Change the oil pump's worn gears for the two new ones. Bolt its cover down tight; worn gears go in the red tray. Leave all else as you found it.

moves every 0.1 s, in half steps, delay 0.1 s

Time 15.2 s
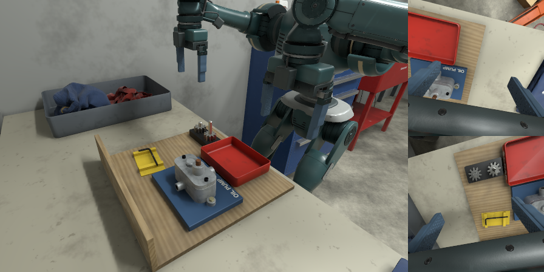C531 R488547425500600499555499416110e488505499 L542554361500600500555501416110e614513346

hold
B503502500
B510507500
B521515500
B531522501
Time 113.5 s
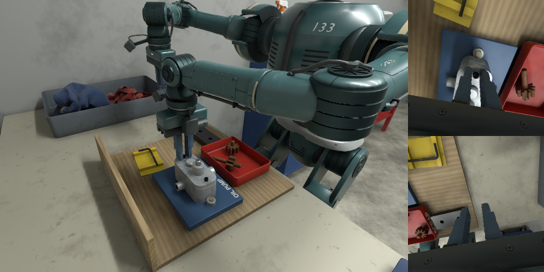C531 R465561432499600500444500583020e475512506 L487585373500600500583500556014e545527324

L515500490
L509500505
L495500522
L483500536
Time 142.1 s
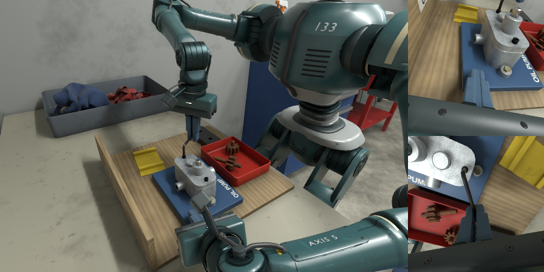C531 R492579387499600502409499541004e469507454 L493596338466544583593502537000e583561311

R517502484500542500500
R517502482498544499500
R518502480499544497500
R516502479501544498500
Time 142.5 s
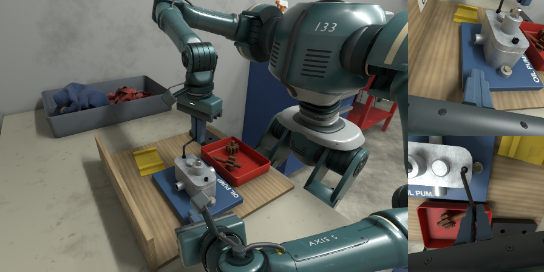C531 R495579385499600502424498565004e470505451 L493596338466544583593502537000e583561311

R514502478500542500500
R512502477498542499500
R512502474498544499500
R511502472498544499500
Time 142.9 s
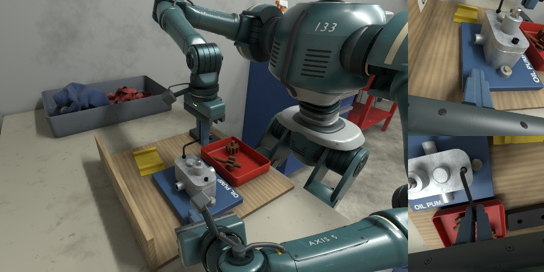C531 R498579382500600502445498583005e471505447 L493596338466544583593502537000e583561311

R509502471498544499500
R507502470498544499500
R505502469498544499500
R504502468496544498500
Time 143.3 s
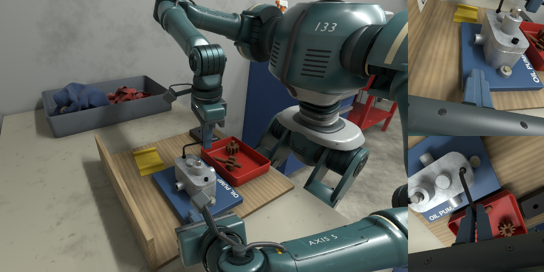C531 R500579378501600503471497596005e473504443 L493596338466544583593502537000e583561311

R502502467496544500500
R500502466497544501500
R497502464497544501500
R495502463496544500500
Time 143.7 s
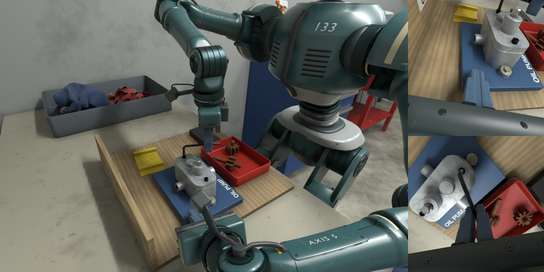C531 R501579374502600503499497600005e474504439 L493596338466544583593502537000e583561311

R493502462496544500500
R490502463497542501500e511490483
R491502470496530503500e509490487
L505540498
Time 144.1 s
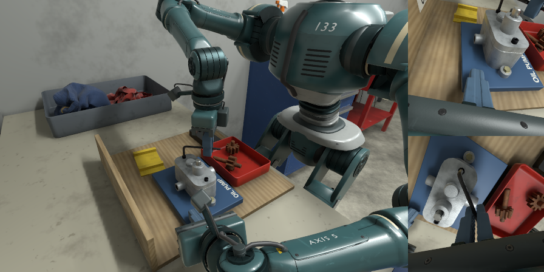C531 R501579370502600503525497597006e476504436 L493596338466544583593502537000e583561311

R492502482
hold
R492502485497504501500
R494502490496492500500
R495502497496480500500
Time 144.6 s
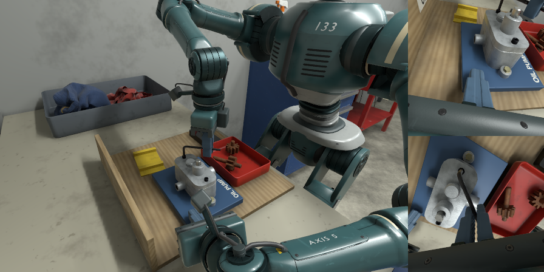C531 R501579370502600502525497597005e476503436 L493596338466544583593502537000e583561311

R495502504497472501500
R495500509500474500500 L507540499
R496500507500482500500
hold
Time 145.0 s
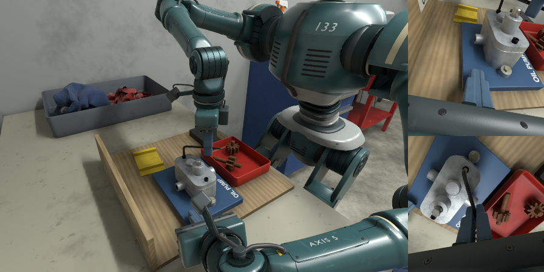C531 R501579371502600501506499600004e475503438 L493596338466543583593502537000e583561311

R496502498
hold
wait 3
R496496498
R496492498
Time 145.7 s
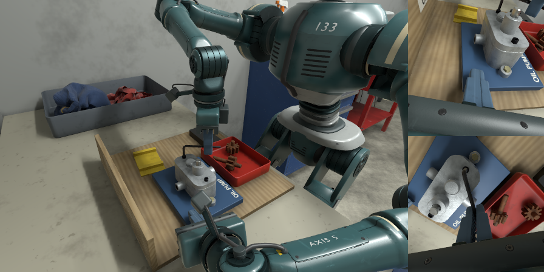C531 R501579372502600501505499600004e475503438 L493596338466543583593502537000e583561311

R497490496
R499490497
hold
hold
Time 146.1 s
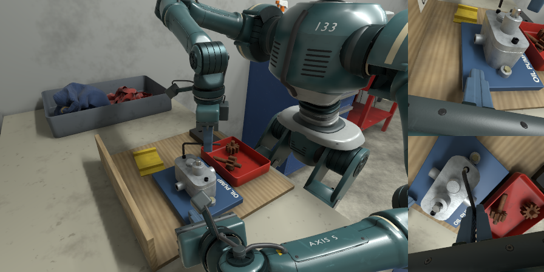C531 R501577372501600501505499600004e475502438 L493596338466543583593502537000e583561311

hold
R497486496501470498500
R497472496500442500500
R498468495500432500500
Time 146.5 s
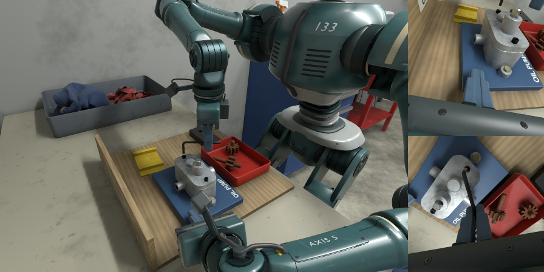C531 R501575372502600501496499600004e475502439 L493596338466543583593502537000e583561311

R502472492500432500500
R507482483500432500500
R509492475500430500500
R513498468501430498500
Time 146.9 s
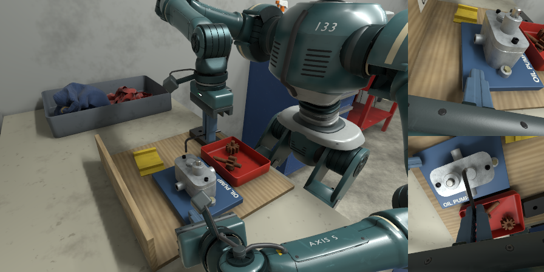C531 R502569370500600501448499585004e476501438 L493596338466543583593502537000e583561311

R515504467501432498500
R514508469500434500500
R511516472500440500500
R508534481500462500500
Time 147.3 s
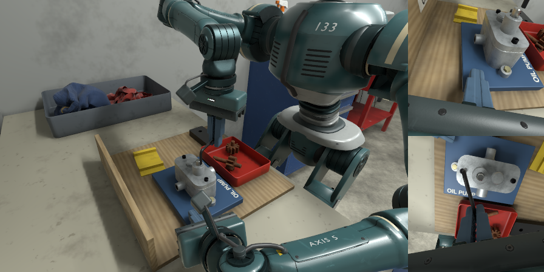C531 R506569364500600501413499548004e478504432 L493596338466543583593502537000e583561311

R503546490
R500534496
R497514496
hold
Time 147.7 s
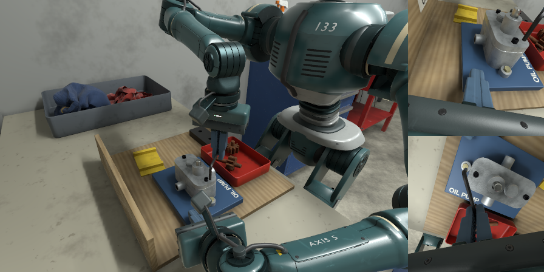C531 R507576362499600501406499533004e479509429 L493596338466543583593502537000e583561311

hold
R487502502500476500500
R477502508502452501500
R475502509503442499500
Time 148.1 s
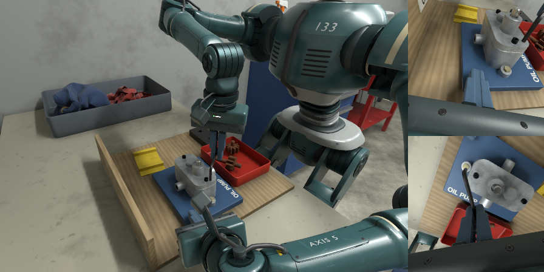C531 R505576363498600501401498516004e478509430 L493596338466543583593502537000e583561311

R478502504501446498500
R484502500500466500500
hold
hold
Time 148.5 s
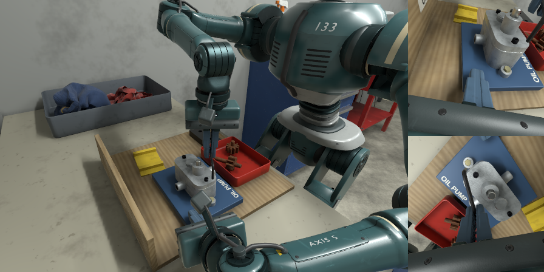C531 R502576364498600501400498490004e477510432 L493596338466543583593502537000e583561311

hold
R492506502499502497500
R486508509499504497500
R483508511500504500500
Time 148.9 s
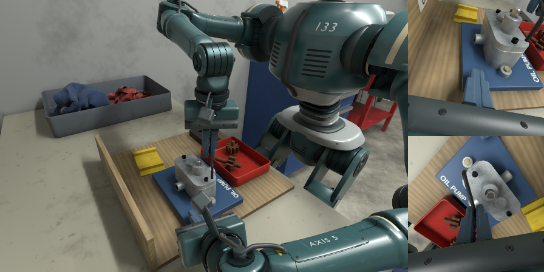C531 R501576365499600500400499492004e476511433 L493596338466543583593502537000e583561311

R485508510500504500500
R490510506
R495512502e500498500
R496510498
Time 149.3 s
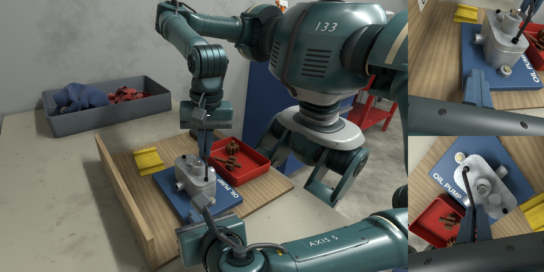C531 R499578367499600500400499494004e475511435 L493596338466543583593502537000e583561311

R499506497
hold
hold
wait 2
R501504498503506499500
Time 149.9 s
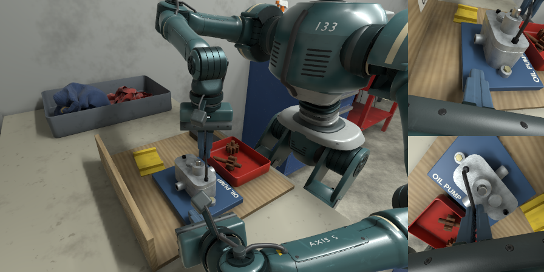C531 R499578367498600500400498494004e475511435 L493596338466543583593502537000e583561311

R504506497503512499500
R504506497502514501500
R504506497500514500500
R505506498501514498500
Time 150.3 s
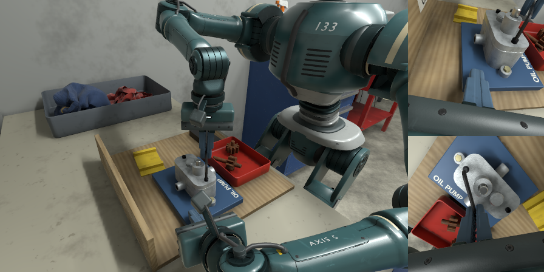C531 R500578367498600500400498500004e475510435 L493596338466543583593502537000e583561311

R505506498503514499500
R505504498503514499500
R504504497503514499500
R504506497503514499500
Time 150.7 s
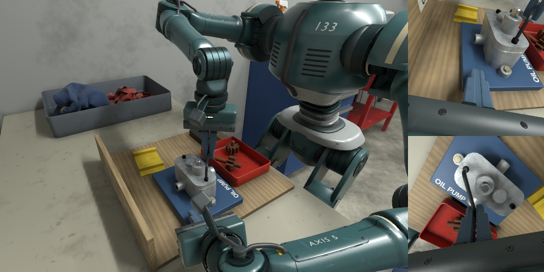C531 R502579367499600500401499512004e475510434 L493596338466543583593502537000e583561311

R505506496502516501500
R505506496502516501500
R505504496501514498500
R505502496501514498500
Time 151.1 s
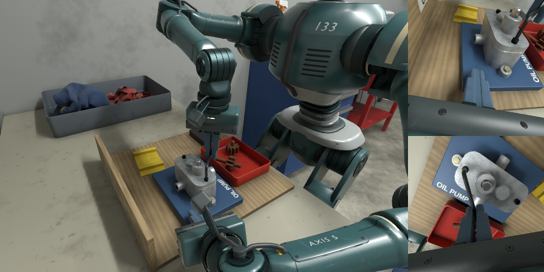C531 R503579366498600501402498522004e476510433 L493596338466543583593502537000e583561311

R505500496500514500500
R505502496500514500500
R505502496500512500500
R502502496500508500500
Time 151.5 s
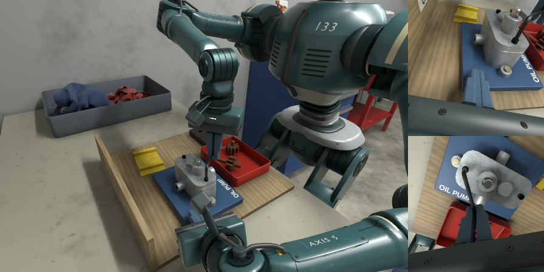C531 R505579366499600501405499532004e476510432 L493596338466543583593502537000e583561311

hold
hold
R494504499500492500500
R492506498500488500500
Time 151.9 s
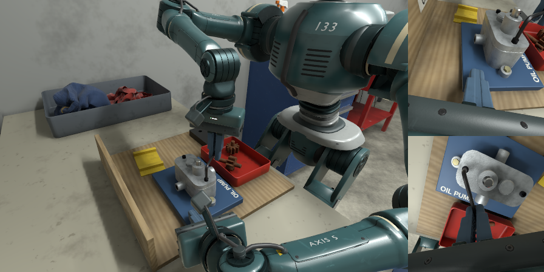C531 R505579366499600501406498535004e477510432 L493596338466543583593502537000e583561311

R499506497500502500500
R507504495501518498500
R511504492501526498500
R512504491501528498500
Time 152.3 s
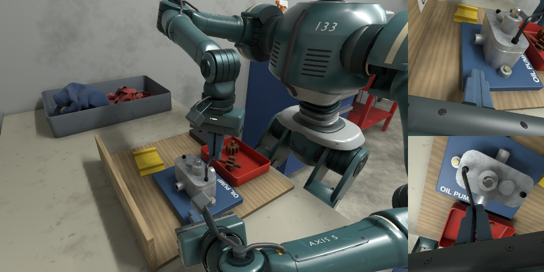C531 R506579366499600501408499539004e477510431 L493596338466543583593502537000e583561311

R513504489502532501500
R513504489502534501500
R512504486501536498500
R512504486499536497500
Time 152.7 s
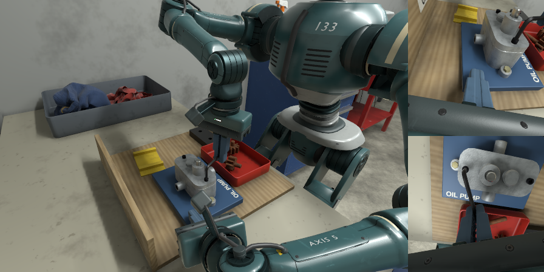C531 R509579364498600502418498557004e479509429 L493596338466543583593502537000e583561311

R511504483500536500500
R510504482500538500500
R510502482501538498500
R508504481501536498500
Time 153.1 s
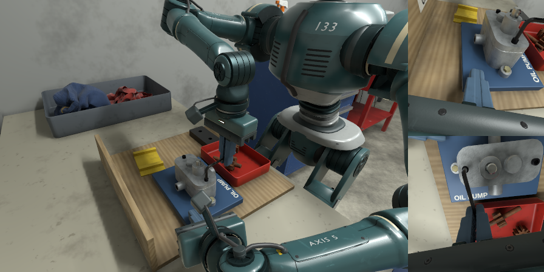C531 R512579361500600502440499580004e481509425 L493596338466543583593502537000e583561311

R506504481500536500500
R504504480500536500500
R504504480500538500500e515490485
R502504479500538500500e515492485
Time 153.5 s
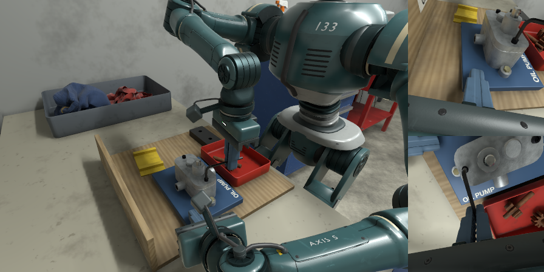C531 R514579357500600502461498592004e483509422 L493596338466543583593502537000e583561311

R501504478500536500500
R500504479500536500500
R498504478500536500500
R496502478500538500500
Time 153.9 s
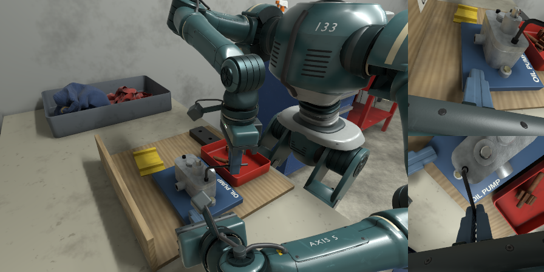C531 R515579353501600502488498599004e486508419 L493596338466543583593502537000e583561311

R494502477500538500500
R494504478500536500500
R493504480500536500500
R491504479500536500500
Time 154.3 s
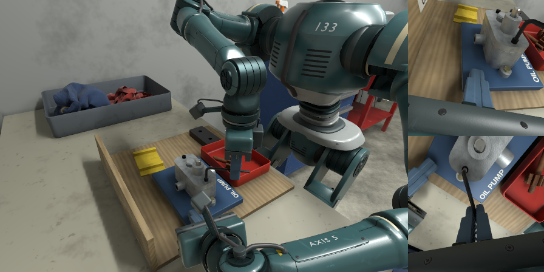C531 R515579349502600501516498599004e489508416 L493596338466543583593502537000e583561311

R489504478500536500500
R488504480502536501500
R487504482501536503500
R485504481499538502500
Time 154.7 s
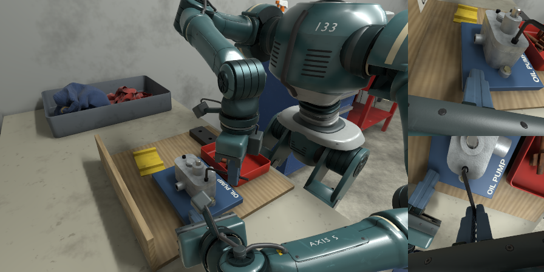C531 R514579345502600501542498591004e492509414 L493596338466543583593502537000e583561311

R484502483500538500500
R483502484500536500500
R482504483502536501500
R481504485502536501500
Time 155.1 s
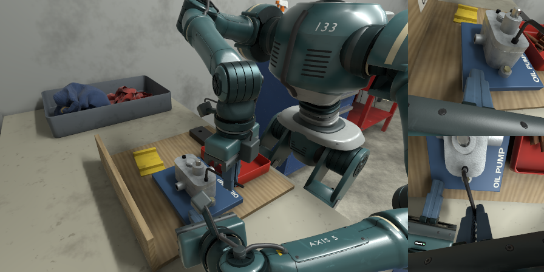C531 R512579341503600500566498575004e493509412 L493596338466543583593502537000e583561311

R480504487502536501500
R480502487500536500500
R479502489500538500500
R480504491502534501500
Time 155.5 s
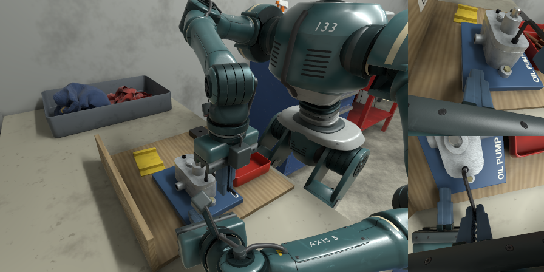C531 R509579338503600500584498554004e495510410 L493596338466543583593502537000e583561311

R487504495502520501500
hold
hold
R497502501502496501500
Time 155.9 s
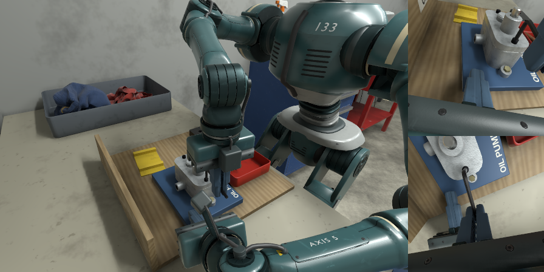C531 R506579337502600499592498540004e496510410 L493596338466543583593502537000e583561311

R500502500502492501500
R502502501502488501500
R504502502500488500500
hold
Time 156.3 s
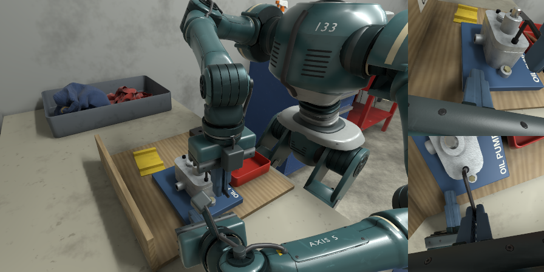C531 R507579337502600500589498545004e496510410 L493596338466543583593502537000e583561311

hold
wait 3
R497500496
R497494496
R497490496
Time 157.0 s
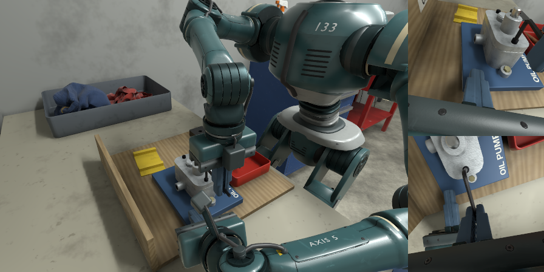C531 R507579337502600500589498546004e496510410 L493596338466543583593502537000e583561311

R498490499
R498492499
hold
hold
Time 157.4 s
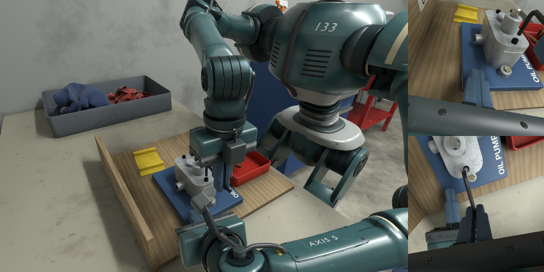C531 R507576338502600499589499546004e496508410 L493596338466543583593502537000e583561311

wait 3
R497504496
hold
hold
R511504506501472498500
R523504512501442498500
R526502519500432500500
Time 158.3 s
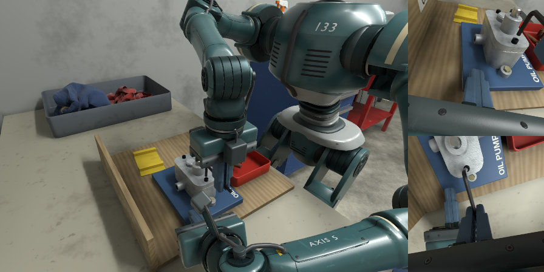C531 R508577338502600500585498553004e495509410 L493596338466543583593502537000e583561311

R523500521500432500500
R519500524503432499500
R515502526503432499500
R510502528500432500500
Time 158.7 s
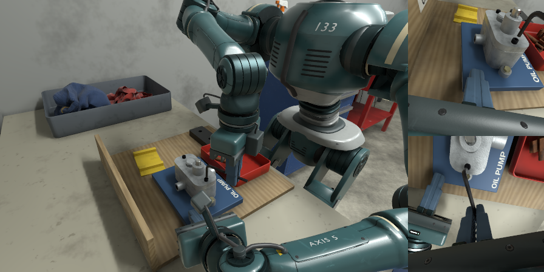C531 R514576343502600501547498588004e493508413 L493596338466543583593502537000e583561311

R507502529501432498500
R503502529501432498500
R500502530501432498500
R493502530500432500500
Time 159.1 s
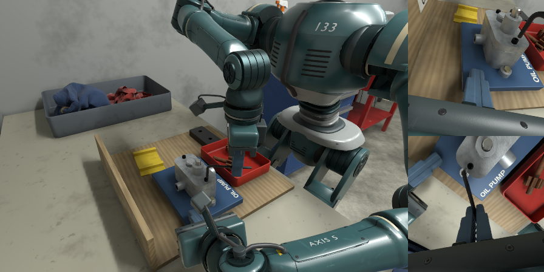C531 R516576350501600502498498600004e489507417 L493596338466543583593502537000e583561311

R488502527500432500500
R484502525501432498500
R480500524501432498500
R477500522501432498500
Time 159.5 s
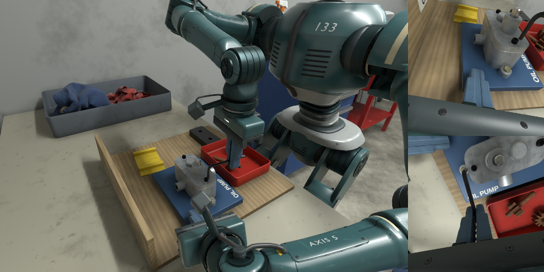C531 R514576356500600501449499586004e484508422 L493596338466543583593502537000e583561311

R472502519500432500500
R470502513500432500500
R472502510500436500500
R482502504503460499500
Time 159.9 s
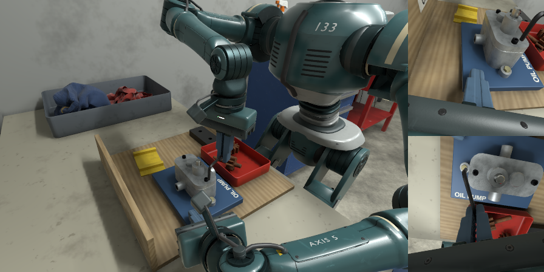C531 R509576361499600501413499550004e480509427 L493596338466543583593502537000e583561311

hold
R496502498500498500500
hold
hold
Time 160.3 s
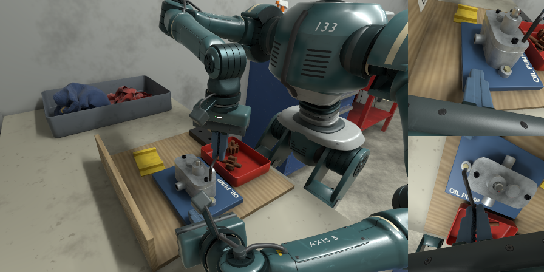C531 R507576362499600501406499534004e479510429 L493596338466543583593502537000e583561311

R493504505503500499500
R489506512504498497500
R487508516
R487508516501498498500
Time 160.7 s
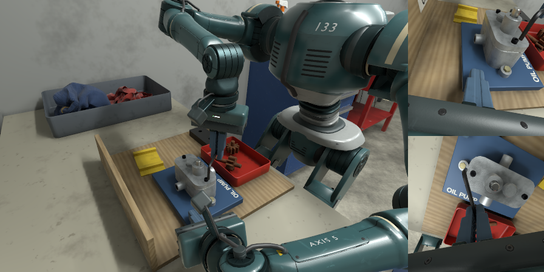C531 R506576363499600502406499533004e478510430 L493596338466543583593502537000e583561311

R491510509
R496510503
R498510499
hold
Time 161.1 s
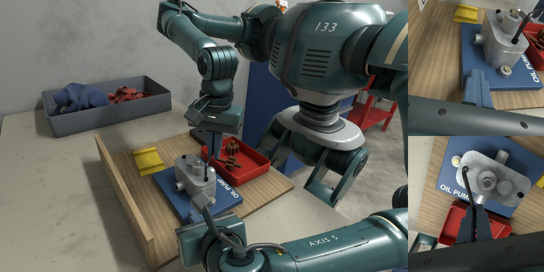C531 R505578366500600502405499532004e476511432 L493596338466543583593502537000e583561311

R496506498
hold
R496504498
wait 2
R499504497502506501500
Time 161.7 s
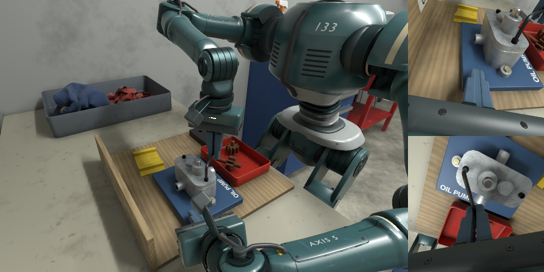C531 R505578366500600502405499532004e476511432 L493596338466543583593502537000e583561311

R505504496502512501500
R505504496503514499500
R505504496501514498500
R505504496501514498500
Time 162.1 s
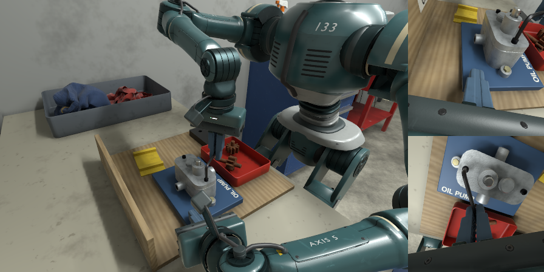C531 R506578365500600502408499540004e477511431 L493596338466543583593502537000e583561311

R506504494500514500500
R506504494502514501500
R504504493503514499500
R503502495501514498500
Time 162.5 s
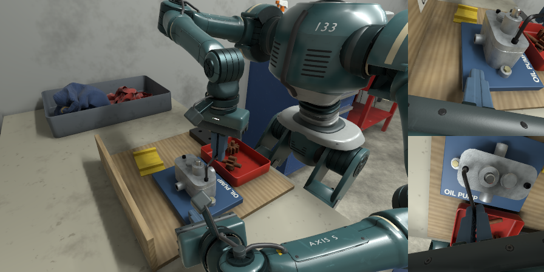C531 R507579365499600502413498549004e478510430 L493596338466543583593502537000e583561311

R503502495500514500500
R504502493500514500500
R504502493500514500500
R504502493500514500500
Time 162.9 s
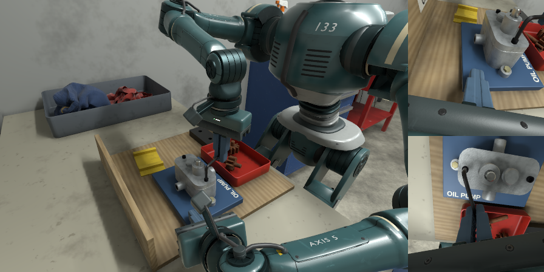C531 R509579364500600503419499558004e478510429 L493596338466543583593502537000e583561311

R504502493500514500500
R504502493500514500500
R502502492500512500500
R500502496
